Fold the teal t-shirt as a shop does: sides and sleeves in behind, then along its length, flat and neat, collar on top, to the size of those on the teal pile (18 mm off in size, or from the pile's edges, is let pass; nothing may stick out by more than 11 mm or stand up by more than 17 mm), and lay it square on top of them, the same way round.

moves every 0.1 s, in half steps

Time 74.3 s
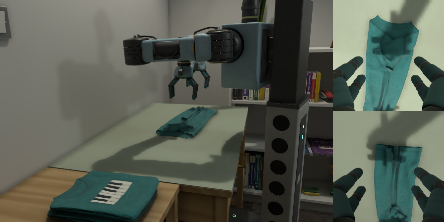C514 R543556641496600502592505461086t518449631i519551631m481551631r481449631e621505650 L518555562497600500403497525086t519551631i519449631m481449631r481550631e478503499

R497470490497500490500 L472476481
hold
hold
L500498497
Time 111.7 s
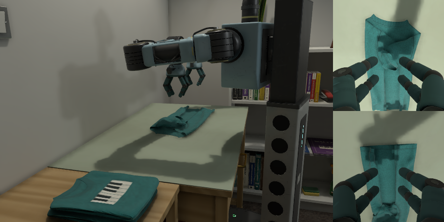C514 R540554644500600500592500461034t518475631i519525631m481525631r481475631e615506651 L512554569500600500408500539035t519525631i519474631m481475631r481525631e478507501

R500500500t500496500i500504500m500504500r500496500 L498502496500502500500t500504500i500496500m500496500r500504500
R499504502t500484500i500516500m500516500r500484500 L495504494t500516500i500484500m500484500r500516500
R498506506t500473500i500527500m500527500r500473500 L492506491t500527500i500473500m500473500r500527500
R498508506500498500500t500473500i500528500m500528500r500472500 L492508491500502500500t500534500i500465500m500465500r500535500
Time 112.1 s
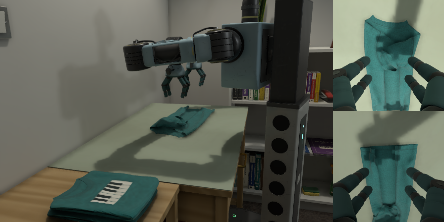C514 R539555645500600500592500461073t518454632i519543632m481543632r481457632e615506651 L511555569500600500408500540074t519546632i519456632m481456631r481544632e478508500

R497510508 L490510490
R498512506 L490514490500504500500t500513499r500516499
R498514509 L490516490500504500500
R498518509502498501500i500502500m500502500 L490518490500504500500
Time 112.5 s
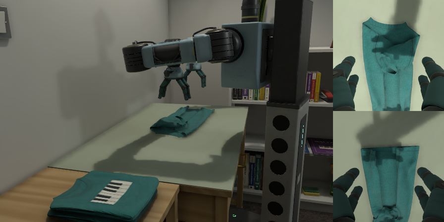C514 R539557647501600500592499462098t518443631i519557631m481557631r481443631e615507651 L509557567500600500409500541112t519565631i519435631m481436631r481565631e478509498

R498520509 L490520490500504500500
R498524509 L490524490500504500500
R498528509e497500500 L490526490500504500500
R499530507 L492528491500506500500e499504489
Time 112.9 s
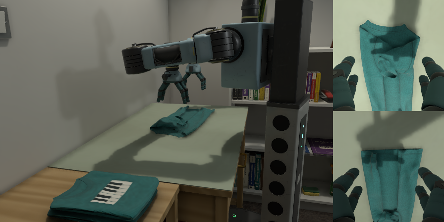C514 R538562648500600500593500463099t518442631i519558631m481558631r481443631e615508650 L508561566500600500410500543112t519565631i519435631m481435631r481565631e478510496

R498532506500498500500 L492532491
R498536506 L492534491500506500500
R498540506 L493536492
R499542504 L493538492500504500500
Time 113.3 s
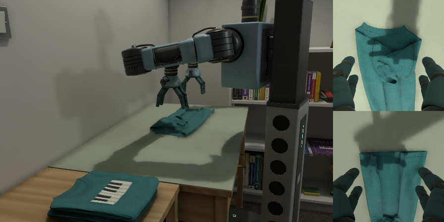C514 R538568650500600500593499463099t518442631i519558631m481558631r481443631e614508650 L506567565500600500411500546112t519565631i519435631m481435631r481565631e478511494

R499542504 L495540494500504500500
R500544503502498501500 L495542494500504500500
R500544503 L496544495500504500500
R500546503 L496544495500504500500
